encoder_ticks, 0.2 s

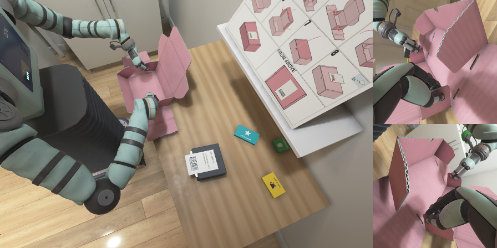R joints 36 53 -47 113 77 -55 -29, 443 -126 789, 36 0 -93, 1 100 0, 0, tips 12 34 104, 19 43 105, 3 45 105. L joints 23 30 -27 112 70 -76 -37, 454 94 790, 45 -1 -89, 1 100 0, 0, tips 12 -32 104, 18 -42 105, 3 -42 106. Torso joints 229. Base. Camera 418 -537 1506, 15 36 -92, 93 -36 1
2461,2647,1508,3329,2926,1418,1722,0,12,34,104,19,43,105,3,45,105,2314,2389,1737,3317,2844,1180,1627,0,12,-32,104,18,-42,105,3,-42,106,229,0,0,2048

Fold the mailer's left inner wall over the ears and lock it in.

2462,2648,1507,3327,2933,1419,1712,0,17,60,90,16,26,96,4,36,101,2310,2389,1737,3322,2838,1178,1637,1,14,-58,92,16,-28,97,4,-30,99,228,0,0,2048
